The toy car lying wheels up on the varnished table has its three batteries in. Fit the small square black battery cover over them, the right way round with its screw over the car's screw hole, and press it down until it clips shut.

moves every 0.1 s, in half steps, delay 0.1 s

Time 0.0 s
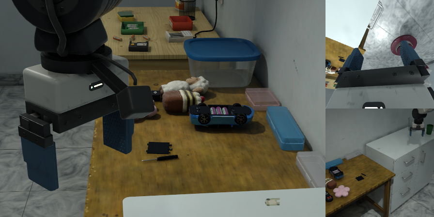C523 R476569369500600500435500424094e353427396

hold
R502502508
R502508520500496500500
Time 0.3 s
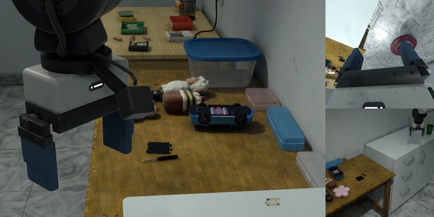C523 R476569369500600500435500424094e353427396

R504516540500492500500
R507522562500490500500
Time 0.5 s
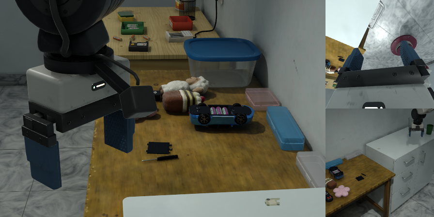C523 R477570372500600500436500423094e354427397

R507530584500488500500
R509538604500484500500
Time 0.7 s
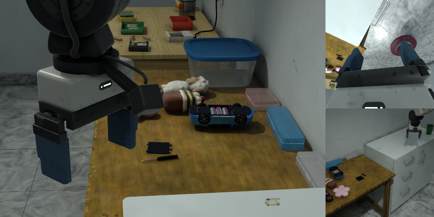C523 R478573379500600500439500420094e355427399

R512542616500480500500
R513544620500480500500
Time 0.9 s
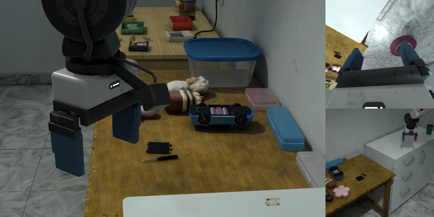C523 R479577391500600500445500417094e357429404

R513544620500480500500
R513544622502480500472
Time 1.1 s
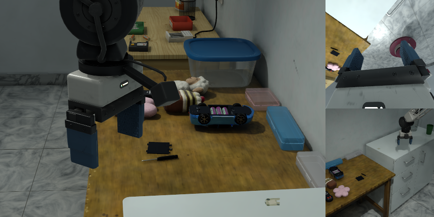C523 R480582404500600499451499413094e360431409

R513544622502480500500
R513544622500480500500
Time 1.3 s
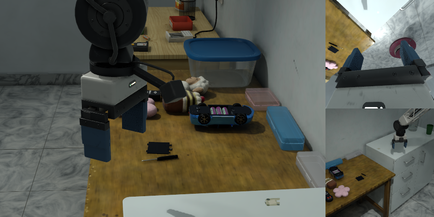C523 R482587418500600500458500409093e363433415

R513546622500480500500
R513546622500482500500
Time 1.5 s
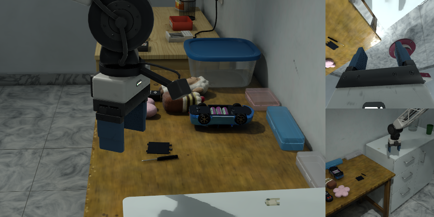C523 R483592431500600499465499406066e367436421

R513544620502482500500
R511544620502480500500
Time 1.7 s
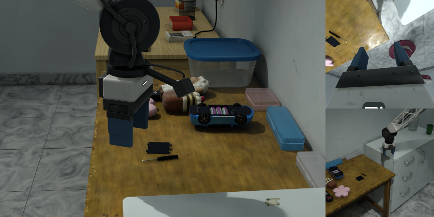C523 R484597444500600499472499404066e370439428

R513542622500480500500
R513544622500480500500
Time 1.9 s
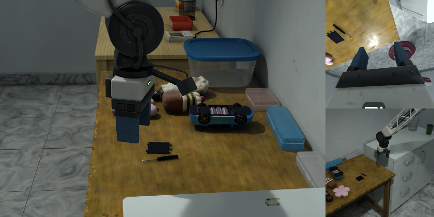C523 R486602458500600500479500402066e374443434

R513544622502480498500
R513548620502480500500
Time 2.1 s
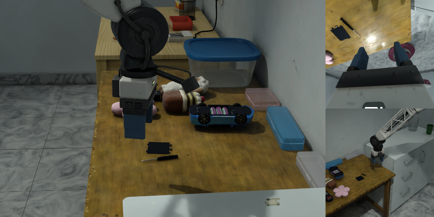C523 R487606471500600499487499401066e377447441

R513548614500486500500
R511548604
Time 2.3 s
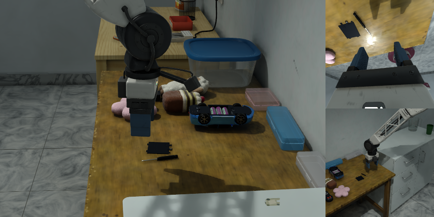C523 R488612484499600500494500400066e380452448

R508546588
R506542568
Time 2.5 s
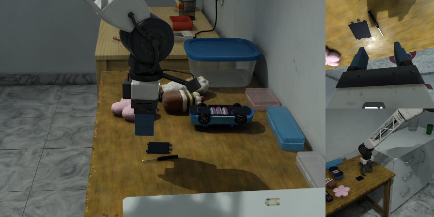C523 R490617495500600499495499400066e383457455

R505534546
R503526526
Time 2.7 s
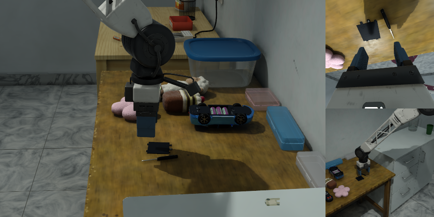C523 R490621502500600499495499400066e385461460

R502516512
R501508504502498500500
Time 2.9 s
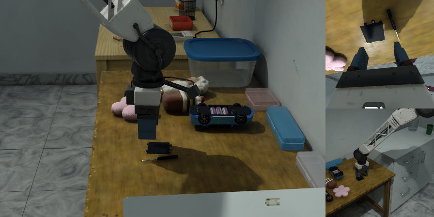C523 R490624504500600499495499400066e387464462

hold
hold
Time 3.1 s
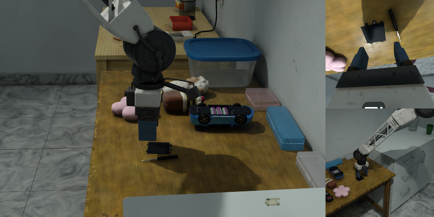C523 R491624504500600500496500400066e387464463

R505506503
R509512506
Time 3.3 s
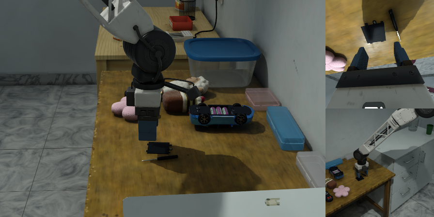C523 R491624504500600500496500400066e387464462

R516520509
R520526510
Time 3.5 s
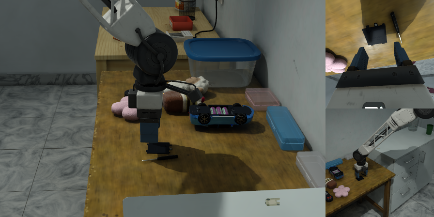C523 R492626505500600500496500400066e388466463

R518530508
R516528507
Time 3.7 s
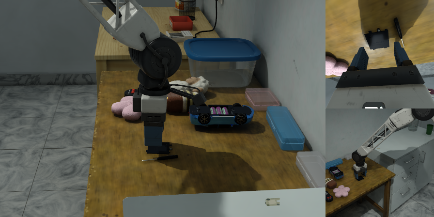C523 R494629506500600500496500400066e390469464

R511522506
R505524503
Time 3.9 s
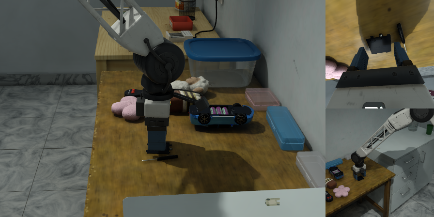C523 R496632507500600500496500400066e392472465

R502520502
R502514500
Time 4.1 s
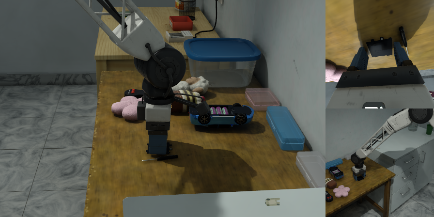C523 R496635507500600500496500400066e394474465

R500510500
R500510500500500500482
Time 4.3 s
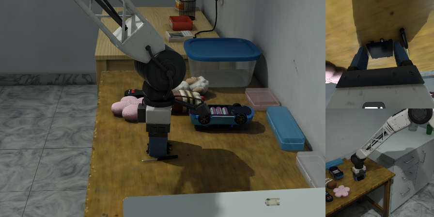C523 R496635507500600500496500400066e394474465

hold
hold
hold
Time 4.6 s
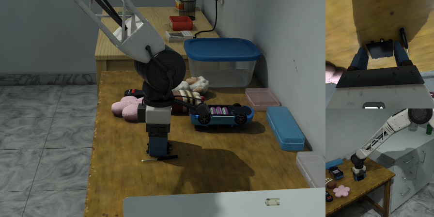C523 R496635507500600500496500400066e394474465

R502502502502498500508
hold
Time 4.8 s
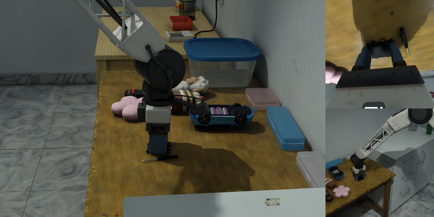C523 R496635507500600500495500400050e394474466

hold
hold
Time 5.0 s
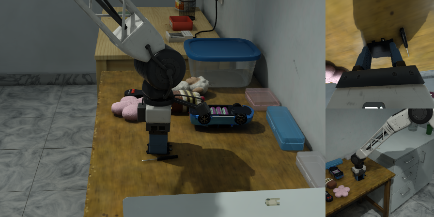C523 R496635507500600500496500400052e394474466

hold
R500498498500500500503
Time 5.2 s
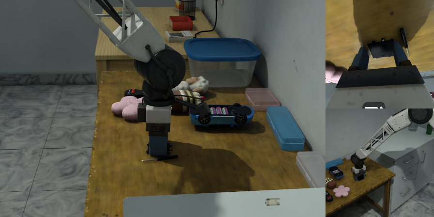C523 R496635507500600500496500400063e394474465

R500492498
R499488496
